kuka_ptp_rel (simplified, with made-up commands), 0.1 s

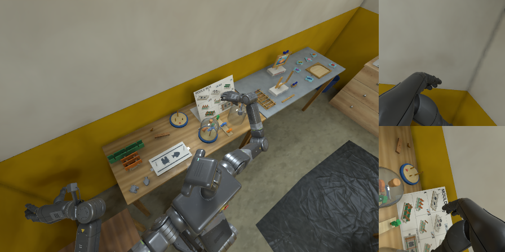R joints -10 63 55 101 70 -85 -48, 349 -628 1148, 26 -43 -87, 90 42 7, 96, tips 15 -12 123, 21 106 124, 4 106 125, -13 107 122, -28 104 102. L joints 29 98 12 128 47 -94 123, 385 491 1387, 86 11 -50, -3 -97 -25, 96, tips 15 12 123, 21 -106 124, 4 -106 125, -13 -107 122, -28 -104 102. Torso joints 369. Base. Camera -91 214 2139, 40 -40 -83, -68 -74 3

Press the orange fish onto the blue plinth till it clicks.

R: PTP_REL {A1 -0.92, A2 -0.23, A3 1.80, A4 -1.77, A5 1.02, A6 -1.76, A7 3.94}
L: PTP_REL {A1 -0.12, A2 0.24, A3 0.15, A4 -0.09, A5 0.20, A6 0.11, A7 0.07}
SET_torso({t1 -0.8})
